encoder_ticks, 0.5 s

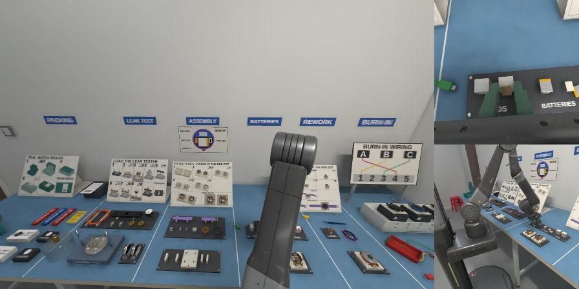R joints 13 43 105 103 18 54, 539 -28 46, 61 16 -78, 26 -97 0, 21. Torso joints 460. Base. Camera -79 27 742, 89 28 -35, 30 -96 0
2197,2542,3247,3224,2250,2657,21,460,0,0,2048

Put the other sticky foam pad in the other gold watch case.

2198,2543,3249,3239,2251,2639,10,460,0,0,2048
